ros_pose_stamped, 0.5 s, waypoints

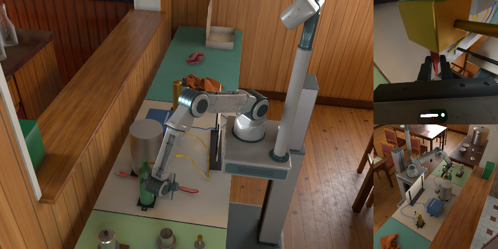R 369 302 871, -20 -69 -70, 0 -71 70, 16. Base. Camera 176 1399 2045, 11 -80 -60, -99 -15 3
pose: {position: {x: 0.3689, y: 0.3020, z: 0.8711}, orientation: {x: 0.920, y: -0.038, z: -0.094, w: 0.378}}
gripper: {position: 0.0164}
base: {forward: 0.0000, left: 0.0000, turn_left: 0.000}

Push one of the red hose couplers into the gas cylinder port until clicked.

pose: {position: {x: 0.3914, y: 0.3019, z: 0.8710}, orientation: {x: 0.920, y: -0.039, z: -0.093, w: 0.379}}
gripper: {position: 0.0000}
base: {forward: -0.0002, left: 0.0000, turn_left: 0.001}
